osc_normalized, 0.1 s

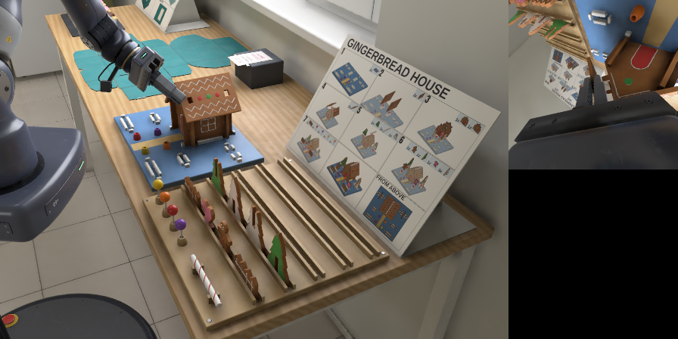R 336 292 131, 79 -20 -58, -37 60 -71, 6. Base. Camera 578 -691 620, -6 82 -57, 100 8 1

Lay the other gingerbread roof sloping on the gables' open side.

[-0.007, 0.004, -0.011, 0.000, 0.000, 0.000, 0.88, 0.000, 0.000, 0.000]
